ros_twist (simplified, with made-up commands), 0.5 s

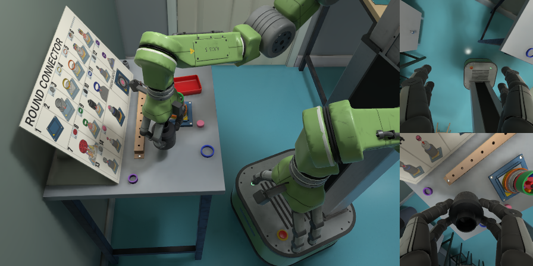R 542 -117 97, 1 0 -100, -81 -58 -1, 45, tips 19 -31 146, 18 30 146, -18 30 146, -18 -30 146. L 403 201 176, 0 0 -100, 0 -100 0, 126, tips 18 74 147, 18 -74 147, -18 -74 147, -18 74 147. Base. Camera 667 343 749, -26 -52 -81, -92 40 4

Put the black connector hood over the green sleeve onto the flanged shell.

right_twist: {linear: {x: -0.124, y: -0.177, z: 0.072}, angular: {x: 0.00, y: 0.02, z: 1.52}}
right_gripper: {position: 0.030}
right_thumb: {thumb_x: 0.000, thumb_y: 0.000, thumb_z: 0.000}
right_index: {index_x: 0.000, index_y: 0.000, index_z: 0.000}
right_middle: {middle_x: 0.000, middle_y: 0.000, middle_z: 0.000}
right_ring: {ring_x: 0.000, ring_y: 0.000, ring_z: 0.000}
left_twist: {linear: {x: 0.000, y: 0.000, z: 0.000}, angular: {x: 0.00, y: 0.00, z: 0.00}}
left_gripper: {position: 0.126}
left_thumb: {thumb_x: 0.000, thumb_y: 0.000, thumb_z: 0.000}
left_index: {index_x: 0.000, index_y: 0.000, index_z: 0.000}
left_middle: {middle_x: 0.000, middle_y: 0.000, middle_z: 0.000}
left_ring: {ring_x: 0.000, ring_y: 0.000, ring_z: 0.000}
cmd_vel: {linear: {x: 0.000, y: 0.000}, angular: {z: 0.000}}
